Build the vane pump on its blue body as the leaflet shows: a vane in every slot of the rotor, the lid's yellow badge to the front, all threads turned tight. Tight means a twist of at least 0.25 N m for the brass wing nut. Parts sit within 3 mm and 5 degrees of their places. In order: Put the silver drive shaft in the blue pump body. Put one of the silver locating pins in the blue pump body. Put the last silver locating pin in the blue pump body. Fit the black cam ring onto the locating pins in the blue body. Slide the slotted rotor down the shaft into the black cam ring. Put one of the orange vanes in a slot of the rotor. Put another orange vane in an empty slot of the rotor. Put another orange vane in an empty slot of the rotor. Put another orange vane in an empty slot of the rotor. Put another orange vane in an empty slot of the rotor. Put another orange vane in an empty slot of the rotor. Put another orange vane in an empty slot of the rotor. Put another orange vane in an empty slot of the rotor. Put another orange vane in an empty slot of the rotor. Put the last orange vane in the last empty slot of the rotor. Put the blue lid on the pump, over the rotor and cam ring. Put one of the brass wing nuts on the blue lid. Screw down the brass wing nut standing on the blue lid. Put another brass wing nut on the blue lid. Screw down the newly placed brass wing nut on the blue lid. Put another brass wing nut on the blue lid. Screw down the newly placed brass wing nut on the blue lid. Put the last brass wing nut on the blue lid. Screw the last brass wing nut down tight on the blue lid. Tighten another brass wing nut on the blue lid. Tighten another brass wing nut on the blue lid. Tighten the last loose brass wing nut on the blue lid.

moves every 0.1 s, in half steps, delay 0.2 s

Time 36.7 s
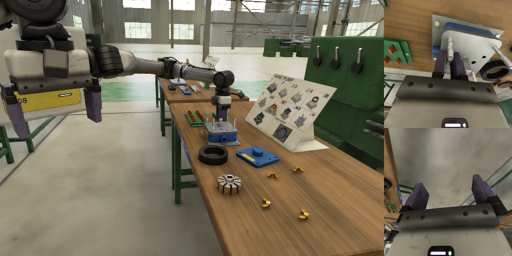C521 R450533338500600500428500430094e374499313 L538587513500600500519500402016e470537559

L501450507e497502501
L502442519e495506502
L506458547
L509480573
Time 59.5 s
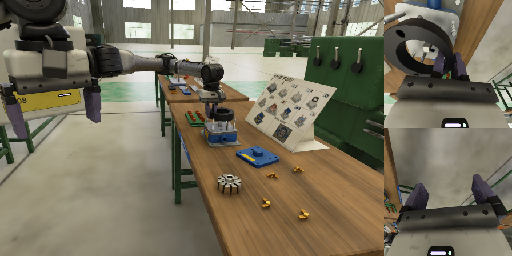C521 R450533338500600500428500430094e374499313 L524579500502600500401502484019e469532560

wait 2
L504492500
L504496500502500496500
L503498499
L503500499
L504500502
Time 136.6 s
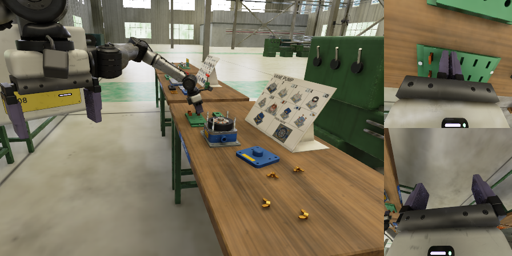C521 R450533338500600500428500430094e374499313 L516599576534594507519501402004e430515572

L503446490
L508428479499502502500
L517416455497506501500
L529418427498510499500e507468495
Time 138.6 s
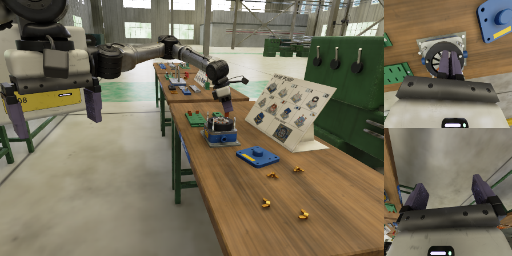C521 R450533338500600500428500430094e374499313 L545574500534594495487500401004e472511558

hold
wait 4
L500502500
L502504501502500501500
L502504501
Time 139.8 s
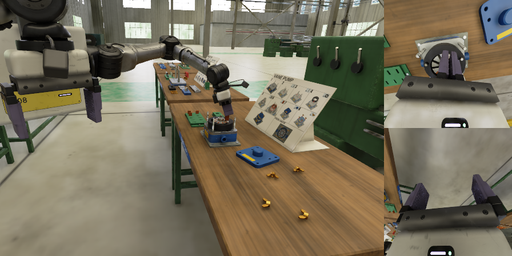C521 R450533338500600500428500430094e374499313 L545578500533594496487500401004e474511557

L500510500
L499510502
L499510502
L498510499
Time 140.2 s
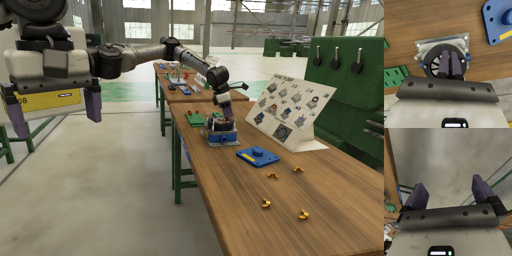C521 R450533338500600500428500430094e374499313 L545580500534594497487502401004e474512557

L498510499
L497510501
L497508501
hold
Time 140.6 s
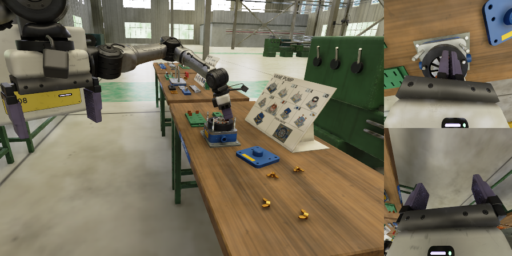C521 R450533338500600500428500430094e374499313 L545582500534594497487501401004e475512557

hold
hold
L498500499499500502510
L498500499499500502509
hold
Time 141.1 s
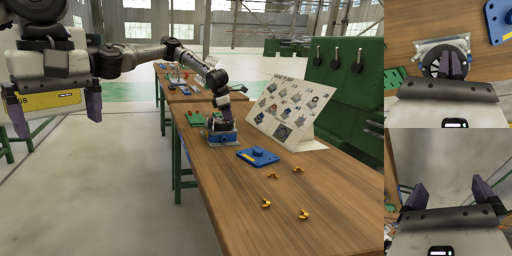C521 R450533338500600500428500430094e374499313 L545583500534594497487501401004e475512557

hold
L500500500
hold
hold
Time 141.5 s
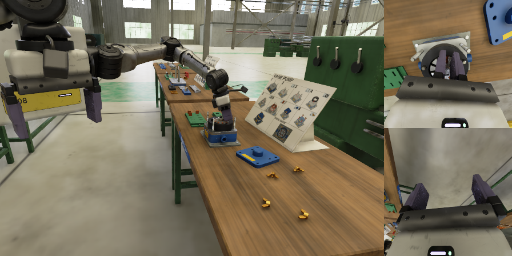C521 R450533338500600500428500430094e374499313 L545583500533594497487501401013e475512557

hold
L499478502
L497460505500498500500
L489466522500496500500
L479486539500496500500
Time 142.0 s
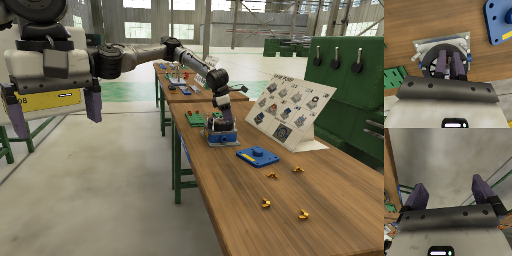C521 R450533338500600500428500430094e374499313 L545581500533594496487501401013e474512557

L464496565500492500500e440482531
L451500587500488500500e420476537
L446500598498488499500e413474533
L443500603500488500500e408474529
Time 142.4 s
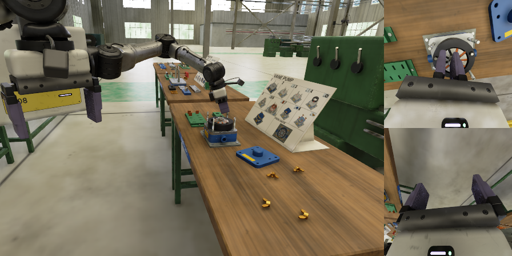C521 R450533338500600500428500430094e374499313 L540576509534594498491501400013e466509561

L443500603500488500500e405478525
L443500603500486500500
L445500604500486500500
L445502604500486500500e416486508
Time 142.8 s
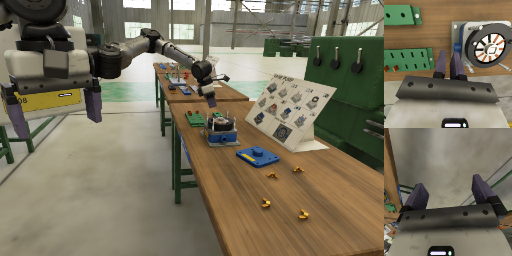C521 R450533338500600500428500430094e374499313 L528576531534594501500501400013e446504568

L443514603500486500500e421498506
L442530601500488500500e430510506
L447552594500488500500e451518505
L453568586500488500500e482500500
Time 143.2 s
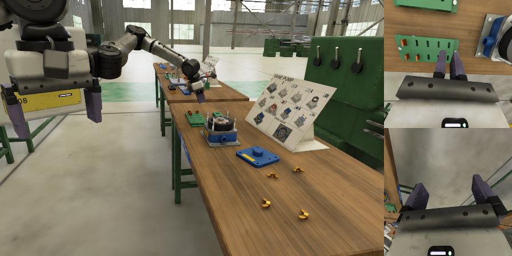C521 R450533338500600500428500430094e374499313 L514578556534594504512500401013e424502570

L468574562500492500500e515482496
L479568539500496500500e540480495
L491550518e542490496
L497532505e530494497
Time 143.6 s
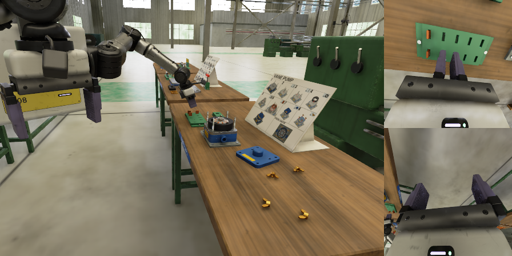C521 R450533338500600500428500430094e374499313 L506591571534594506518500402013e423501570

L498516499e516498499
hold
hold
hold
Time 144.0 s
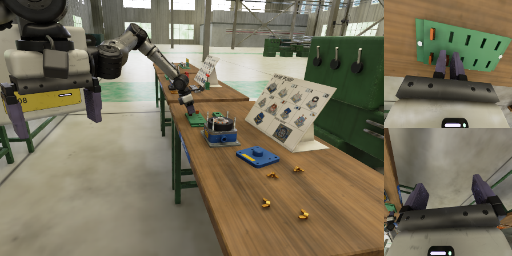C521 R450533338500600500428500430094e374499313 L504599573534594506519500402013e429500570

L502500501500500500487
hold
L500500500
hold
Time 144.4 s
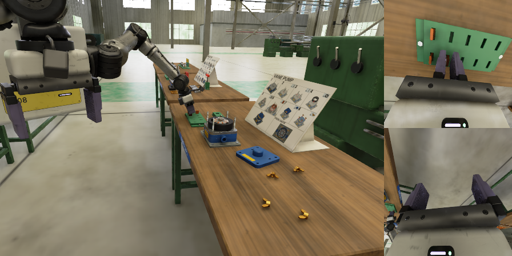C521 R450533338500600500428500430094e374499313 L505599574534594506519500402013e429500570

hold
hold
hold
hold
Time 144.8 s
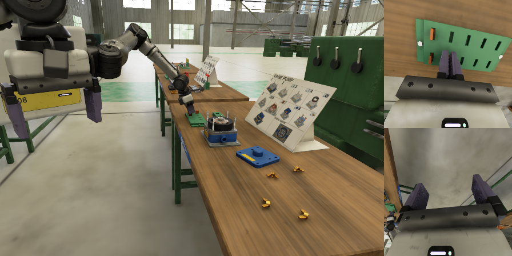C521 R450533338500600500428500430094e374499313 L504599574534594506519500402004e429500570

L500486500
L501470498
L504448493500498500500
L511428481
L525416459500494500500
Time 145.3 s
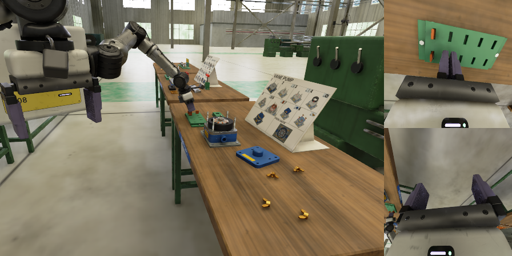C521 R450533338500600500428500430094e374499313 L505595573534594506519500402004e428498569

L540416433500492500500e516452481
L551434414500490500500e537464483
L559456402500488500500e556476485
L562478397500486500500e575494488
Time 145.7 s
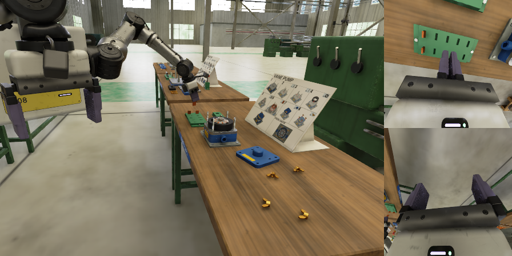C521 R450533338500600500428500430094e374499313 L511577562533594509524500403004e428487566

L562494395500486500500e583510489
L560500396500488500500e586522488
L559500397500488500500
L560500396498486499500
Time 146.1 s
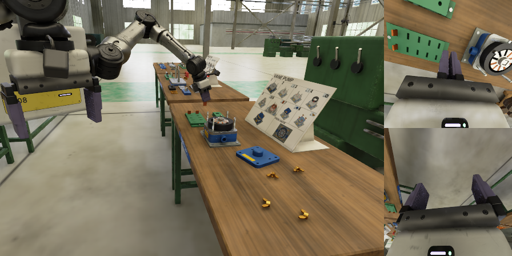C521 R450533338500600500428500430094e374499313 L526573537532594512535501406004e448487562

L561500398500486500500
L556500403500488500500
L550500411500490500500
L536500435500492500500
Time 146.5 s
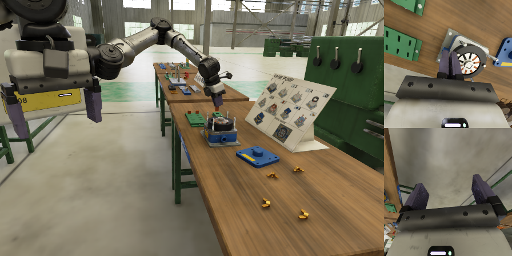C521 R450533338500600500428500430094e374499313 L537573518530594515543501410004e463493558

L524504460
L511514483501498498500
L503524495
L500520500
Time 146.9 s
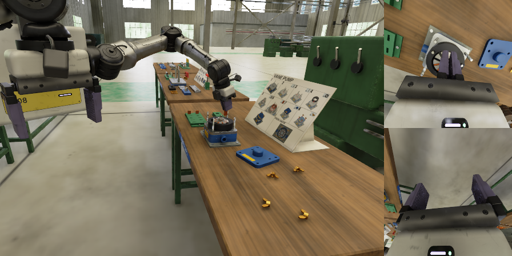C521 R450533338500600500428500430094e374499313 L544573505530594517547501412004e476501553

hold
L499500502
hold
hold
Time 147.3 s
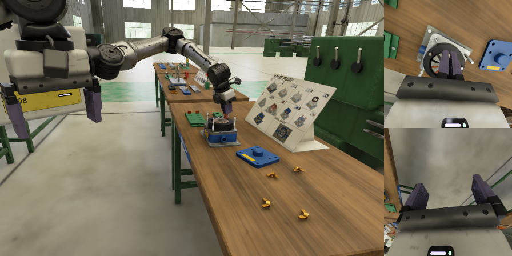C521 R450533338500600500428500430094e374499313 L544576505530594517548501412004e478502552

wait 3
L500502500499500502500
L499506502
L499508502
L499508502
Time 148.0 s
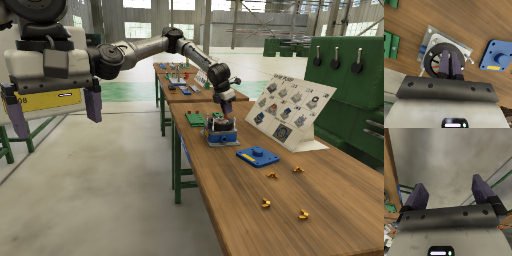C521 R450533338500600500428500430094e374499313 L544577505530594517548501412004e478502552

L500508500
L500510500
L500510500
L500510500
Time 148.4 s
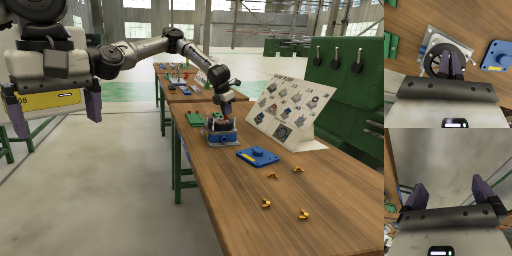C521 R450533338500600500428500430094e374499313 L544578506529594517548501412004e478503552

L498510499
L498512499
L498512499
L498510499
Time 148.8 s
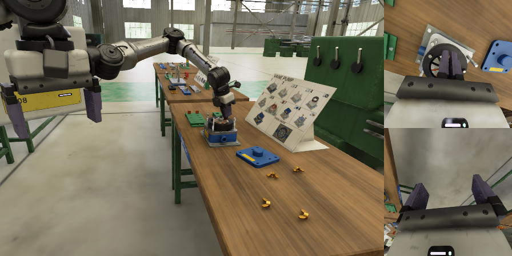C521 R450533338500600500428500430094e374499313 L544581506529594517548501412004e479503552

L498506499
L498504499
hold
L498502499
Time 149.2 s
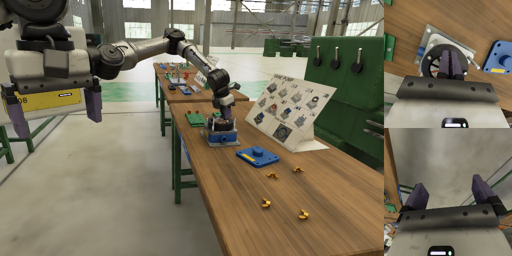C521 R450533338500600500428500430094e374499313 L544582506530594517548501412004e479504552

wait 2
L498502499499500502510
L498502499499500502509
hold
L498500499
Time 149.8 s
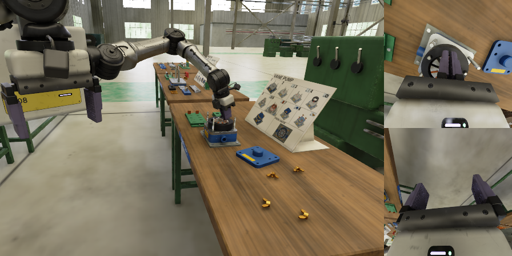C521 R450533338500600500428500430094e374499313 L544583506529594516548501412004e480504552

hold
hold
hold
hold
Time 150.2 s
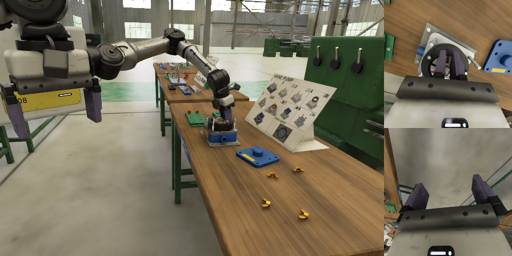C521 R450533338500600500428500430094e374499313 L543583506529594516548501412013e480504552

L499478502
L497458505e480492513
L494462522500502500500
L486478542500506500500
L474490572500508500500
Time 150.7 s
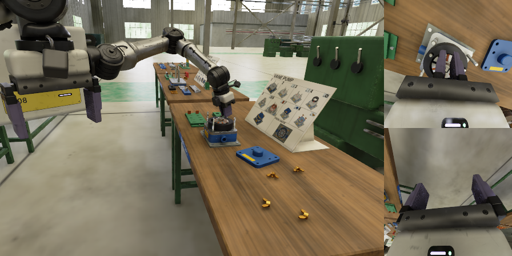C521 R450533338500600500428500430094e374499313 L543578506529594516548501412013e478503553

L464498596500510500500
L461500608500512500500
L460500610501512498500
L460500610501512498500e425472521
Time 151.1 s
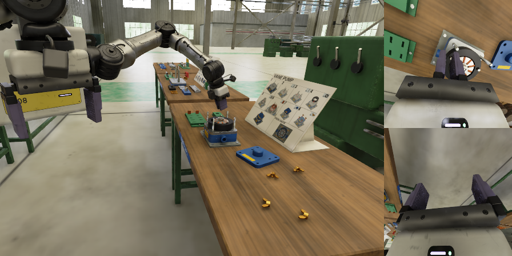C521 R450533338500600500428500430094e374499313 L538575520530594515543501410013e466494557

L460500610500512500500e428482520
L459500611500512500500e432488516
L459502611500512500500e435496515
L460514610500512500500e442512518
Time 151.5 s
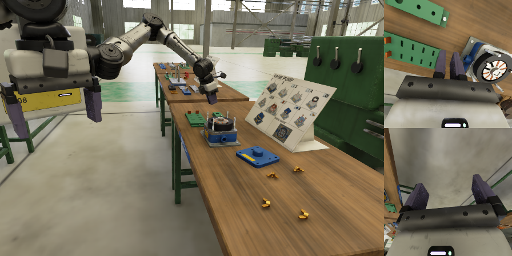C521 R450533338500600500428500430094e374499313 L529576544532594512534500406013e450488562

L460530610500512500500e449530522
L461552603500512500500e462550524
L466570592500512500500
L476576568
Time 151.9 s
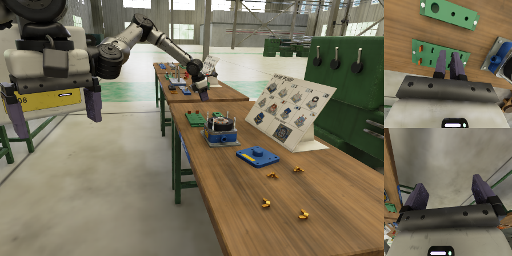C521 R450533338500600500428500430094e374499313 L521579568533594508525500403013e437490566

L485572540502504501500
L494554517
L498534504
L500516500
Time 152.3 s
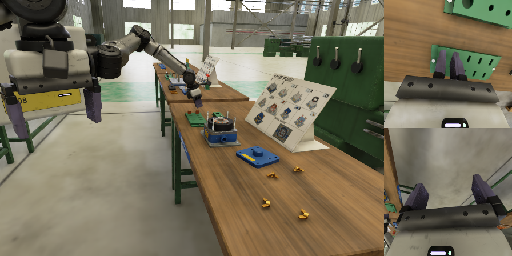C521 R450533338500600500428500430094e374499313 L515594584534594506519500402013e434503570

hold
hold
hold
L500498500500502500487
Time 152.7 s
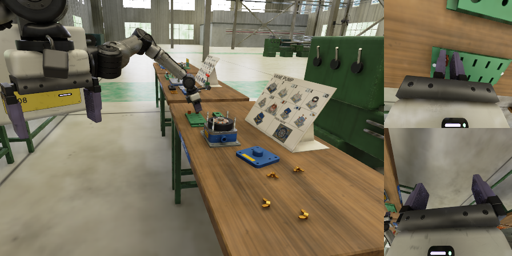C521 R450533338500600500428500430094e374499313 L515599584533594507519500402013e436505570

hold
hold
hold
hold
hold
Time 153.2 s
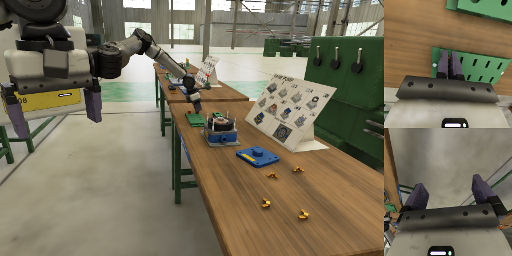C521 R450533338500600500428500430094e374499313 L515599584534594506518500402005e435505570

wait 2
L500488500
L501472498500498500500
L504446493500496500500
L508426479500492500500
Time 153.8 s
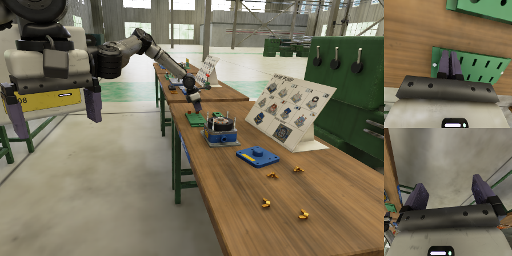C521 R450533338500600500428500430094e374499313 L515598584534594507518500402004e435505570

L517416455500484500500
L526416428500474500500
L533436405500466500500e540430468
L538458390498462499500
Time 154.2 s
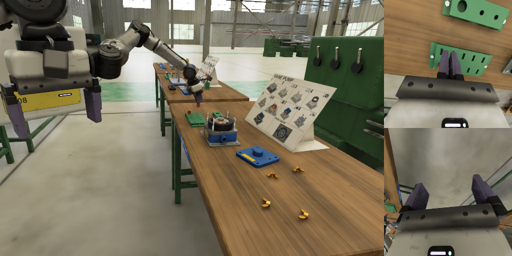C521 R450533338500600500428500430094e374499313 L517581577533594510528501404004e436489566

L540480386498460499500
L539494388500460500500
L539500388500460500500e575510479
L537500387498458499500e576526481
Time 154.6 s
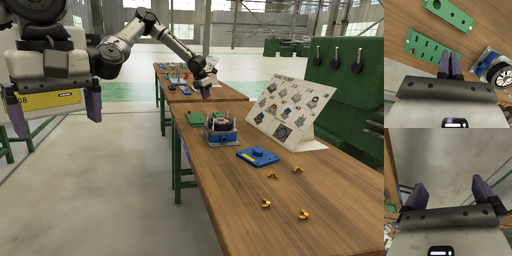C521 R450533338500600500428500430094e374499313 L524573557529594518551500414004e445481561

L537500387498458499500e581536479
L538502390500460500500e585544477
L536502395500462500500e583554476
L531500404500464500500
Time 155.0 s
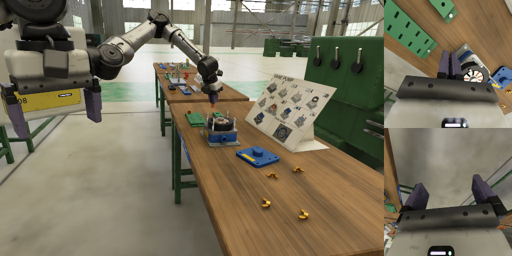C521 R450533338500600500428500430094e374499313 L532573533523594526574500433004e462486556

L523500429500474500500
L515504456500484500500
L507514481
L501524494
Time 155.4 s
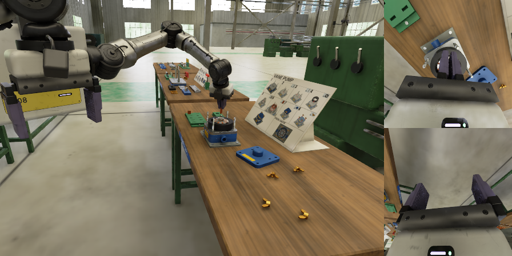C521 R450533338500600500428500430094e374499313 L539573511515594531589501455004e480499550

L498520499
hold
hold
hold
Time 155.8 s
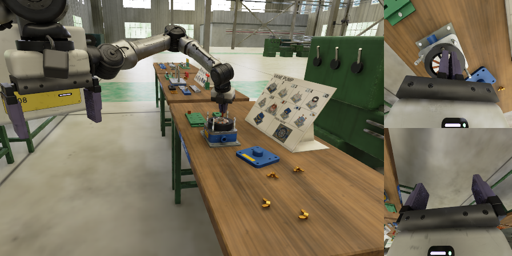C521 R450533338500600500428500430094e374499313 L540576510514594531590501457004e481500549

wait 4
L500504500499500497500
L501506498
L501506498499500497500
L500508500
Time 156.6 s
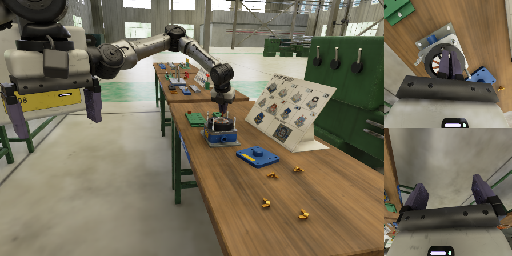C521 R450533338500600500428500430094e374499313 L540577510515594531590500457004e481500550

L500508500
L498510499
L498510499
L501510498
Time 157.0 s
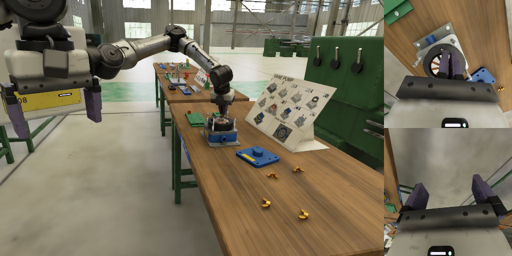C521 R450533338500600500428500430094e374499313 L540578510516594530590498457004e481501549

L501510498
L500512500
L498512499
L499508497
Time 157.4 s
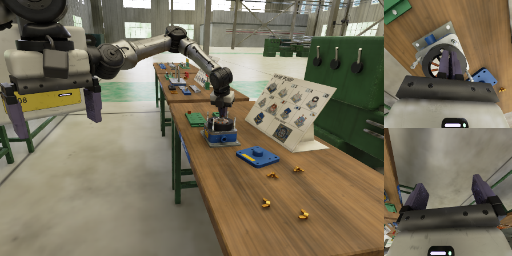C521 R450533338500600500428500430094e374499313 L540580509516594530590499457004e482501549

L501506498
hold
hold
hold
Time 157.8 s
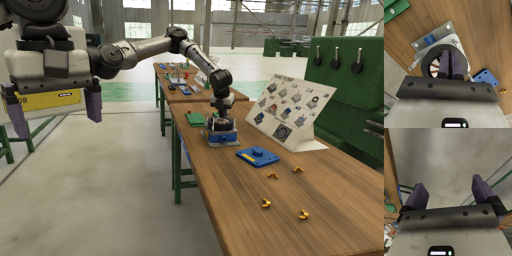C521 R450533338500600500428500430094e374499313 L540582509516594531590499456004e483502549

L498500499500500500510
L498500499500500500509
hold
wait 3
L502500501
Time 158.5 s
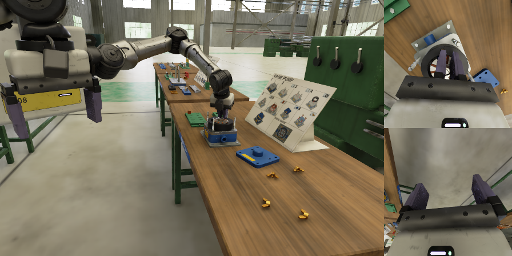C521 R450533338500600500428500430094e374499313 L540583509516594531590499456013e483502549

hold
hold
hold
L500482500
